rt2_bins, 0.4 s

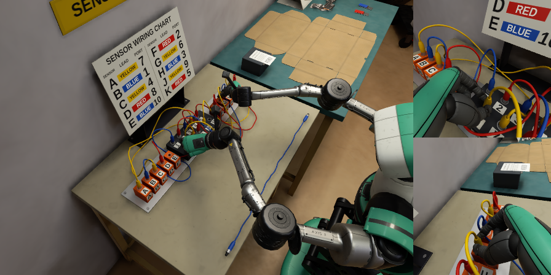R 794 -134 945, 68 5 -73, 5 -100 -2, 1, tips 15 35 124, 16 57 126, 6 45 63, -10 43 55, -22 42 51. L 779 146 923, 56 -35 -75, -57 -82 -4, 0, tips 17 -36 124, 18 -58 126, 6 -45 62, -10 -43 55, -22 -42 51. Base. Camera 346 692 1805, 33 -53 -78, -84 -55 2

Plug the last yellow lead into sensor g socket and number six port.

0 127 128 126 128 128 128 255 129 135 123 129 121 123 128 128 128 128 128 128 128 128 128 127 129 127 128 128 128 255 129 121 123 130 135 123 128 128 128 128 128 128 128 128 128 128 128 128
